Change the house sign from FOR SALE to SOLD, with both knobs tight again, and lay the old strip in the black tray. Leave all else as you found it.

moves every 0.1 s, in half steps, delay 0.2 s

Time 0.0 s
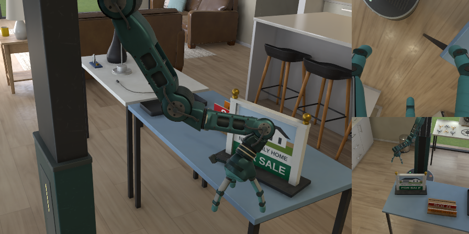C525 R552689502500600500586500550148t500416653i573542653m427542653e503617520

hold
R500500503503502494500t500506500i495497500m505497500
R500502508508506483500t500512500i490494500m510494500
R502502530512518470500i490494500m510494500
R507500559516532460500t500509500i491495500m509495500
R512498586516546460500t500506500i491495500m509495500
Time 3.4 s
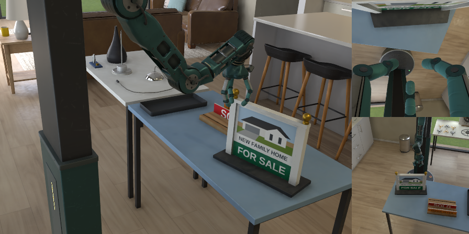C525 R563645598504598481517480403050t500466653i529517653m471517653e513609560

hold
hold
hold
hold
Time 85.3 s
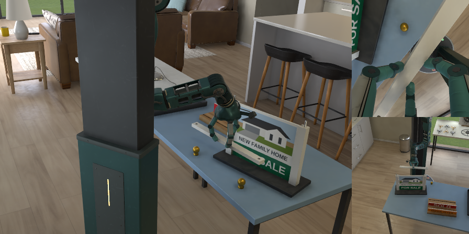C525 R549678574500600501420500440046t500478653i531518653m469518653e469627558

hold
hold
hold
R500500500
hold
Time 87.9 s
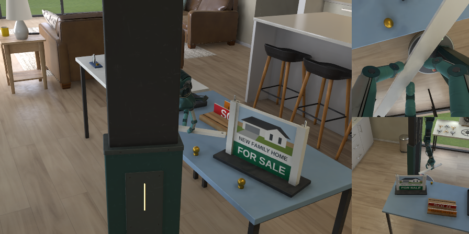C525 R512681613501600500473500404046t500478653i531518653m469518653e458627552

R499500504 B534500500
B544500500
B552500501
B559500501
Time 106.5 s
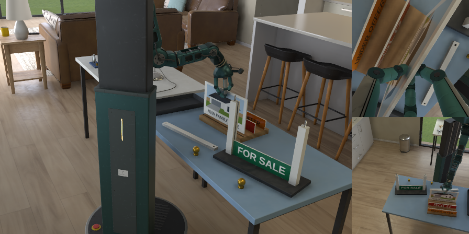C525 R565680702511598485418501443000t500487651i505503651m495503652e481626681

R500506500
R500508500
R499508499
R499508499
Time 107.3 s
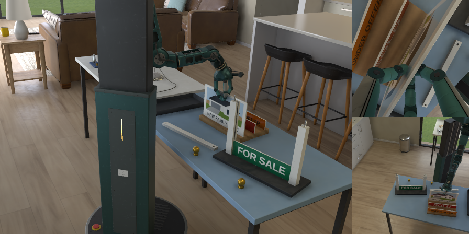C525 R565683702510598485418500443000t500487651i505503651m495503652e482626681

hold
R494510497503500497500
R491520495503500494500
R490520493504500493500
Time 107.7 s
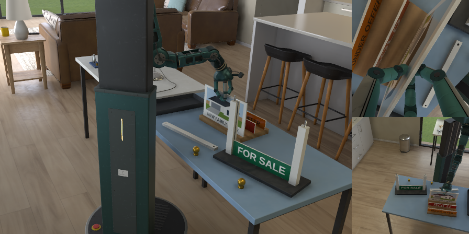C525 R565684702511598486418501443000t500487651i505503651m495503652e481626681

R491512495504500493500
R493506496
hold
hold
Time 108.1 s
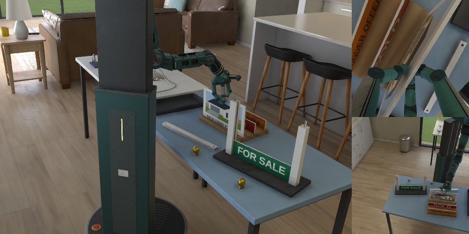C525 R563687701515598488418506443000t500487651i505503651m495503652e477627679

hold
R500504500t500516491i480488485m520488484
R500504500t500501500i499500500m501500500
Rt500499500i501500500m499500500
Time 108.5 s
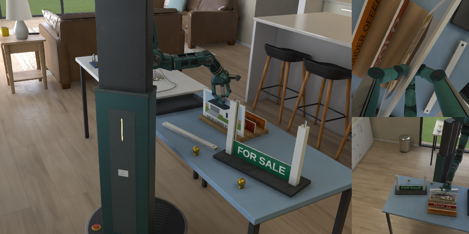C525 R563687701515598488418506443000t500487651i505503651m495503652e477627679

Rt500499500i501501500m499501500
Rt500499499i501501499m499501499
Rt500498499i501501499m498501499
Rt500491500i510506500m488507500
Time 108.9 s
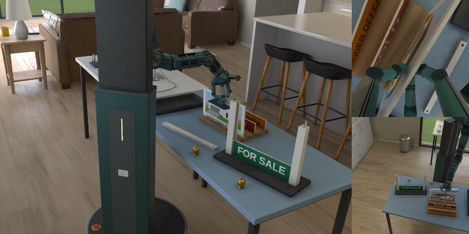C525 R563687701515598488418506443006t500484652i508504652m493504652e477627679

Rt500487501i512507501m485509500
Rt500491501m488507501
Rt500498501m495503501
Rt500504500
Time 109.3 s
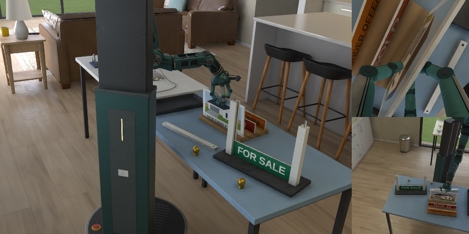C525 R563688701515598488418505443031t500472652i518510652m480511652e477627679

hold
hold
hold
hold
hold
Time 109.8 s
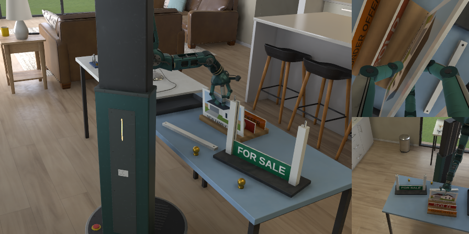C525 R563688701515598488418506443030t500476652i520511652m479512653e477627679

hold
R500502500
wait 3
R499480501
R500460500
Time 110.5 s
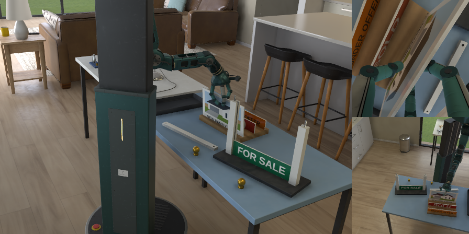C525 R563688701515598488418505443030t500476652i520511652m479512653e477627679

R500442500
R501434496
R509438476500498503500
R521452451500496503500
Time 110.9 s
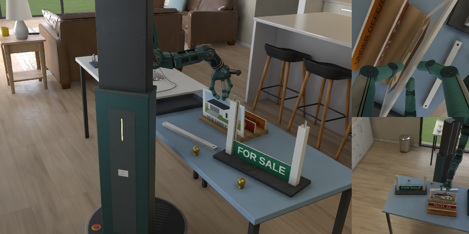C525 R563677701515598488418506443030t500476652i520511652m479512653e477627679

R532458426500496503500
R538458410497496503500
R540458403497496503500
R538460401499496501500
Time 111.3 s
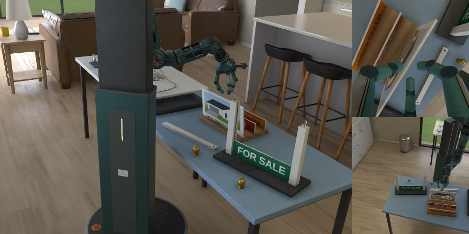C525 R569667687513598488419504441030t500476652i520511652m479512653e483626677

R537462400500496500500
R535464399499496501500
R535464399
R535466399499498501500
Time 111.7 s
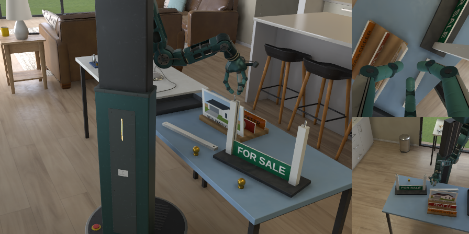C525 R577659665513598489421503438030t500476652i520511652m479512653e493623671

R534468400500496500500
R532468399
R531468397499498499500
R531470397497496500500
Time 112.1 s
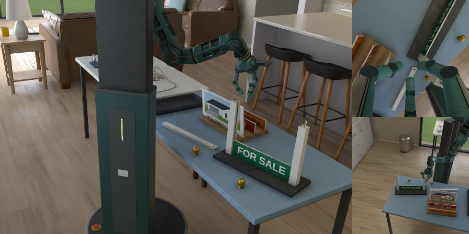C525 R584652643513599489423503437030t500476652i520511652m479512653e504617660

R530472396
R530472396499496501500
R525474397497496500500
R523476403497494500500
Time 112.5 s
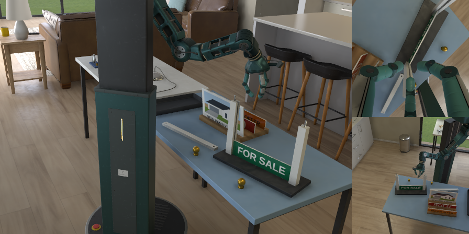C525 R590646621512599488424502435030t500476652i520511652m479512653e514607648

R515482426497496500500
R508488450496496499500
R504496476
hold
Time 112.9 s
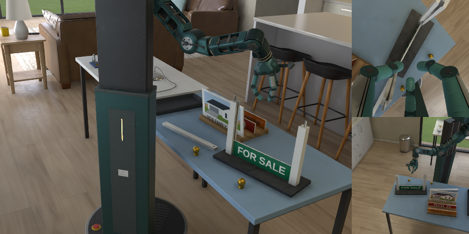C525 R593642605513598487427500432030t500476652i520511652m480512653e519596637

hold
hold
hold
R500506500e500506500
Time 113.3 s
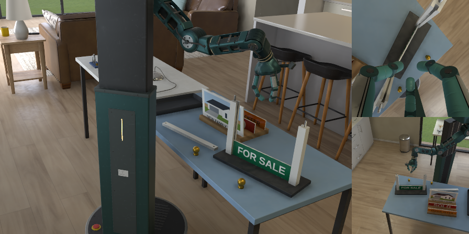C525 R594642604513598486427500432030t500476652i520511652m480512653e519596637

R500518500e500518500
R499530501e500532500
R499540501e500540500
R500550500e500542500
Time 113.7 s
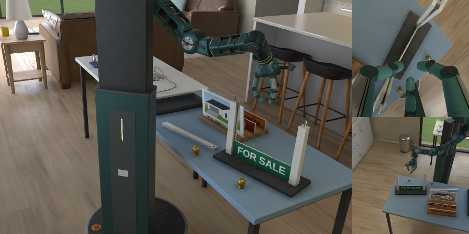C525 R594646604513598486427500432030t500476652i520511652m480512653e519599637

R500552500e500542500
R500544500e500542500
R500540500e500542500
R500540500e500542500
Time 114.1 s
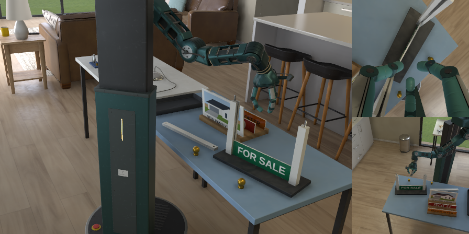C525 R594656604513598486427500432030t500476652i520511652m480512653e519608637

R500542500e500542500
R500542500e500542500
R500542500e500542500
R500542500e500542500
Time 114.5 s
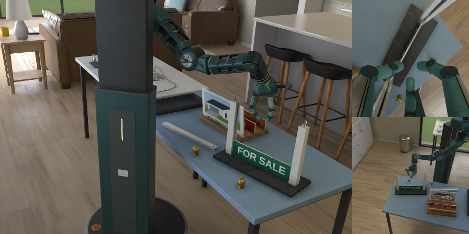C525 R594665604513598486427500432030t500476652i520511652m480512653e519617637

R499540501e500542500
R499538501e500540500
R500538500e500540500
R500540500e501542499
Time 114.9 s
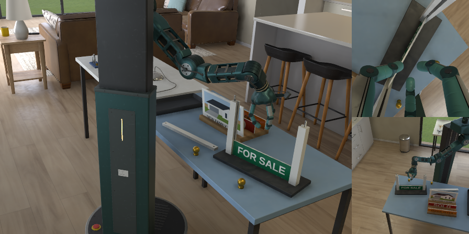C525 R594674604513598486427500432030t500476652i520511652m480512653e519626637

R500540500e500544500
R500536500e501542499
R499526499e501536499
R499512499
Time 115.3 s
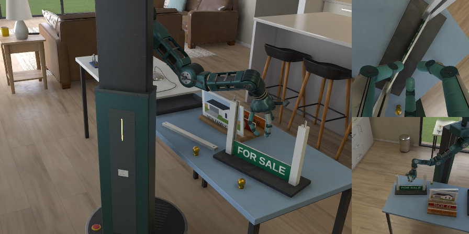C525 R594682604513598486427500432030t500476652i520511652m480512653e519635637

R500502500
hold
hold
hold
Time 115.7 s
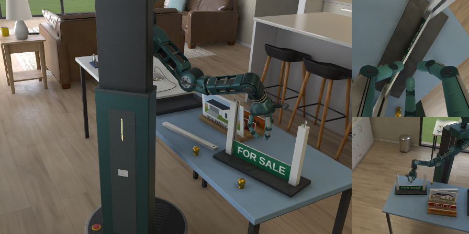C525 R594684604513598486427500432030t500476652i520511652m480512653e519637637

R500514500
R500528500
R500544500
R500552500
R499548501
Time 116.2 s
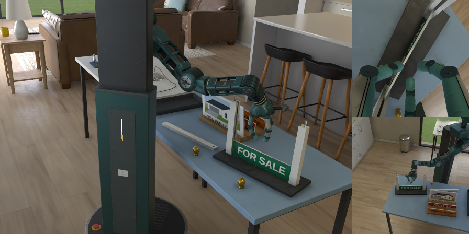C525 R594687604513598486427500432030t500476652i520511652m480512653e519638637

R499534501
R499516501
hold
hold
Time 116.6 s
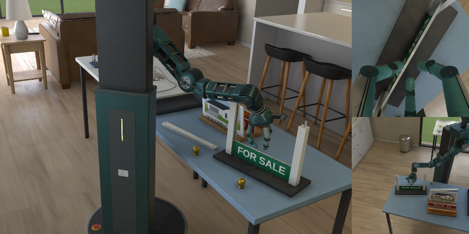C525 R594696604513598486427500432030t500476652i520511652m480512653e519638638

R500514500
R501528499
R501542499
R501550501
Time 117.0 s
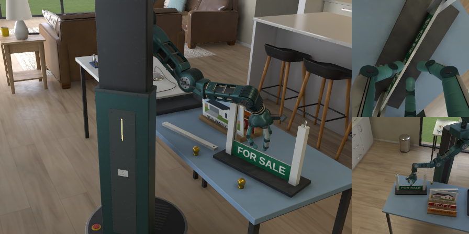C525 R593698604513598486427500432030t500476652i520511652m480512653e519638637

R501546501
R500530500
R500514500
hold
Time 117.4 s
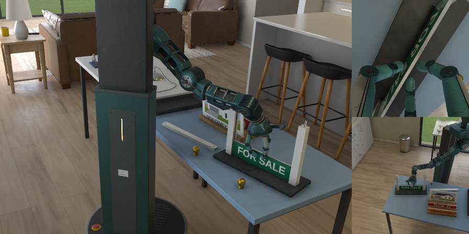C525 R594707604513598486427500432030t500476652i520511652m480512653e521636636

R500500500
hold
Rt500502500i498499500m503498500
Rt500505500i496498500m505497500
hold
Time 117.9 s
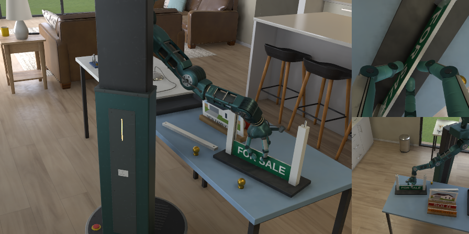C525 R594709604513598486427500432030t500476652i520511652m480512653e521635636

Rt500505500i496498500m505497500
Rt500505500i496497500m505497500
Ri496497500m505497500
Rt500505500i496497500m505497500
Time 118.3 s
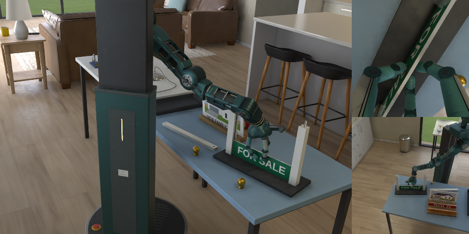C525 R594709604513598486427500432019t500482652i516509653m485509653e521635636

Rt500501500i495497500m505497500
Rt500499500i495497500m505497500
Ri495497500m506497500
Ri495497500m506497499
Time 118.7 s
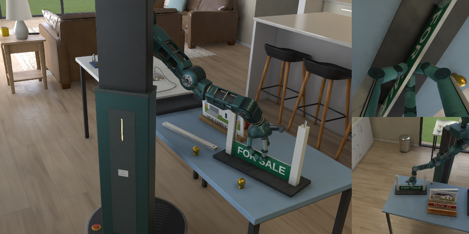C525 R594709604513598486427500432010t500485653i511506653m490506653e521635636

Ri495497500
Rt500513494i485491490m516491489
Rt500525486i472484475m530483474
Rt500533478i464479461m538478460
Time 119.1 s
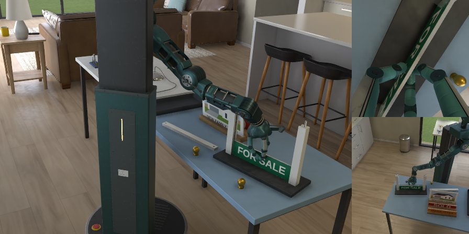C525 R594709604513598486427500432005t500483653i507504654m493504654e521635636

Rt500531479
Ri465480463
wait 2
R500486500
R500468500
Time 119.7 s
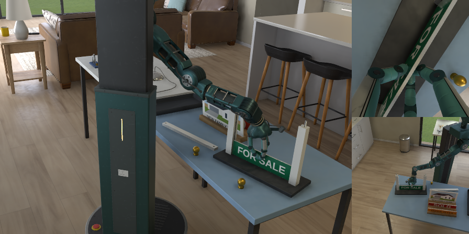C525 R594709604513598486427500432000t500487651i505503652m495503652e521635636

R500444500
R499426499
R499412499
R499408501
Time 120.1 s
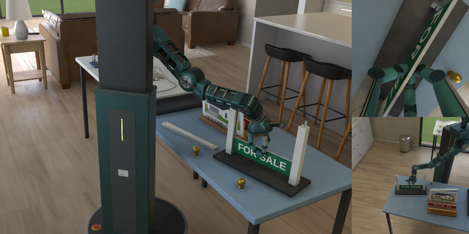C525 R594700604513598486427500432000t500487651i505503652m495503652e519638637

R500406500
R500404500
R500406500
R500404500
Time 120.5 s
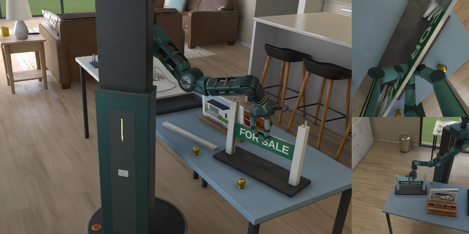C525 R594681604513598486427500432000t500487651i505503652m495503652e520636637

R500406500
R499406499
R499406499
R500410500
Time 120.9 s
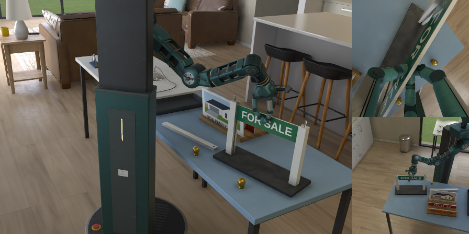C525 R594661604513598486427500432000t500487651i505503652m495503652e524630634

R500426500500502500500
R500448506500508497500
R499468518501518490500
R500480535500528486500
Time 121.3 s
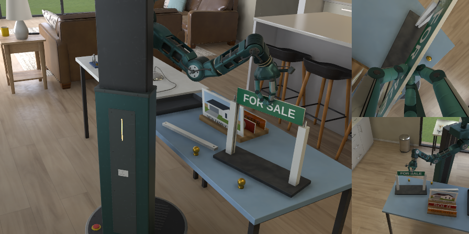C525 R594644604513598486426500433000t500487651i505503652m495503652e527623632

R500488561497532483500
R500492585494534483500
R499496603491528486500
R498500613490522490500
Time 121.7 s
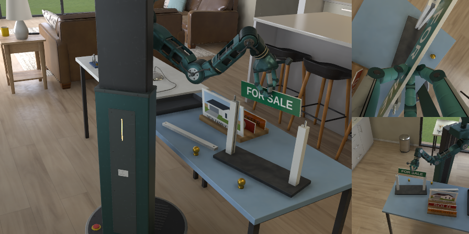C525 R594640613521596481414508449000t500487651i505503652m495503652e526633641

R495502616488514492500
R492504616487508496500
R491506615487504499500
R488508615487500502500
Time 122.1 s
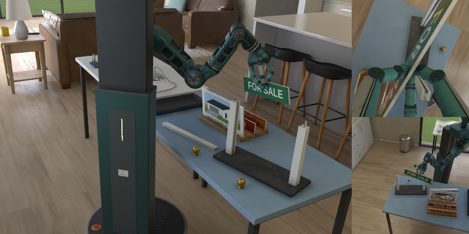C525 R594640637524592470409512461000t500487651i505503652m495503652e525642660

R485510615486496503500i465480464
R482510615487492505500
R481510614486488506500
R479512612487486507500
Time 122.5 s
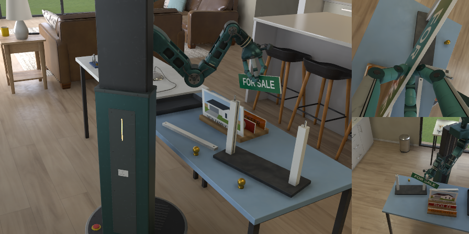C525 R591642661524589461409506459000t500487651i505503652m495503652e524646678

R476514612486484509500
R473516613486482509500
R471516610485478508500
R466516608485476508500
